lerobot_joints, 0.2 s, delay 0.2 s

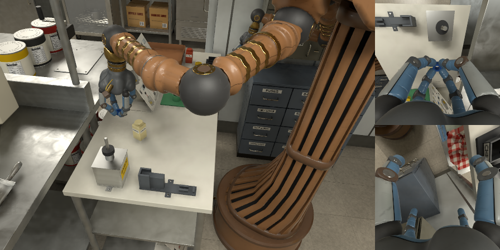R joints -73 -48 77 122 47 -96 58, 459 -487 99, 10 0 -100, 73 -68 7, 195, tips 0 -110 179, 109 0 179, 0 109 179, -109 0 179. L joints 88 88 -95 112 81 -83 -84, 555 564 290, 8 5 -100, 33 94 7, 18, tips 0 17 178, 18 0 178, 0 -20 178, -19 0 178. Torso joints 448. Base. Camera -80 1126 926, 39 -65 -65, -84 -54 4
{"right_j1.pos": -73.4, "right_j2.pos": -48.3, "right_j3.pos": 77.4, "right_j4.pos": 121.5, "right_j5.pos": 46.9, "right_j6.pos": -96.4, "right_j7.pos": 58.2, "right_grip.pos": 100, "right_thumb_x.pos": 0.0, "right_thumb_y.pos": -109.6, "right_thumb_z.pos": 178.9, "right_index_x.pos": 109.4, "right_index_y.pos": 0.0, "right_index_z.pos": 179.0, "right_middle_x.pos": 0.0, "right_middle_y.pos": 109.4, "right_middle_z.pos": 179.0, "right_ring_x.pos": -109.4, "right_ring_y.pos": 0.0, "right_ring_z.pos": 179.0, "left_j1.pos": 87.8, "left_j2.pos": 87.8, "left_j3.pos": -95.4, "left_j4.pos": 112.5, "left_j5.pos": 81.2, "left_j6.pos": -82.8, "left_j7.pos": -84.3, "left_grip.pos": 9, "left_thumb_x.pos": 0.0, "left_thumb_y.pos": 17.5, "left_thumb_z.pos": 178.2, "left_index_x.pos": 18.3, "left_index_y.pos": 0.3, "left_index_z.pos": 178.4, "left_middle_x.pos": -0.2, "left_middle_y.pos": -19.8, "left_middle_z.pos": 178.3, "left_ring_x.pos": -18.9, "left_ring_y.pos": -0.1, "left_ring_z.pos": 178.3, "t1.pos": 448.5, "forward.pos": 0.0, "left.pos": 0.0, "turn_left.pos": 0.0}

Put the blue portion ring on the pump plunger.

{"right_j1.pos": -73.5, "right_j2.pos": -48.4, "right_j3.pos": 77.5, "right_j4.pos": 121.6, "right_j5.pos": 47.1, "right_j6.pos": -96.6, "right_j7.pos": 58.2, "right_grip.pos": 100, "right_thumb_x.pos": 0.0, "right_thumb_y.pos": -109.6, "right_thumb_z.pos": 178.9, "right_index_x.pos": 109.4, "right_index_y.pos": 0.0, "right_index_z.pos": 179.0, "right_middle_x.pos": 0.0, "right_middle_y.pos": 109.4, "right_middle_z.pos": 179.0, "right_ring_x.pos": -109.4, "right_ring_y.pos": 0.0, "right_ring_z.pos": 179.0, "left_j1.pos": 88.8, "left_j2.pos": 88.3, "left_j3.pos": -95.1, "left_j4.pos": 99.8, "left_j5.pos": 87.4, "left_j6.pos": -85.3, "left_j7.pos": -98.6, "left_grip.pos": 1, "left_thumb_x.pos": 0.0, "left_thumb_y.pos": 5.3, "left_thumb_z.pos": 171.7, "left_index_x.pos": -0.8, "left_index_y.pos": 1.7, "left_index_z.pos": 167.3, "left_middle_x.pos": 0.1, "left_middle_y.pos": 0.2, "left_middle_z.pos": 167.3, "left_ring_x.pos": 1.0, "left_ring_y.pos": -2.4, "left_ring_z.pos": 166.4, "t1.pos": 447.2, "forward.pos": 0.0, "left.pos": 0.0, "turn_left.pos": 0.0}
